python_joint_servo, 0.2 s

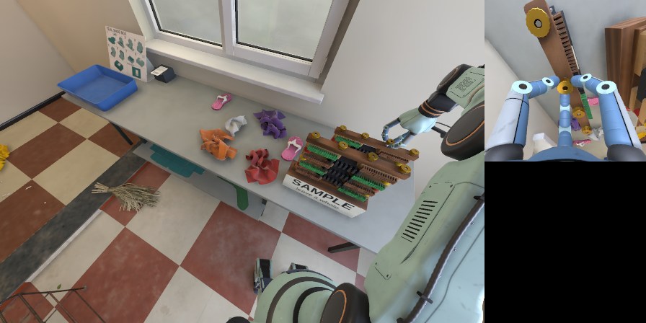R joints 30 44 58 6 71 -141, 553 -309 259, 2 2 -100, -34 94 1, 23, tips 0 -19 146, 17 9 146, -17 9 146. Torso joints 277. Base. Camera 42 220 774, 54 8 -84, 14 -99 0
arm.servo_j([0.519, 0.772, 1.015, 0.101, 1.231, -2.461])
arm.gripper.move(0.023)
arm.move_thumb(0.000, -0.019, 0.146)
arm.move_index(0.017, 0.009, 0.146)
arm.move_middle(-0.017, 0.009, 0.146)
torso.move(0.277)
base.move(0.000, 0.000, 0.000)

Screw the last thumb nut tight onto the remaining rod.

arm.servo_j([0.519, 0.775, 1.020, 0.102, 1.224, -2.462])
arm.gripper.move(0.008)
arm.move_thumb(0.000, -0.012, 0.143)
arm.move_index(0.007, 0.004, 0.142)
arm.move_middle(-0.010, 0.004, 0.142)
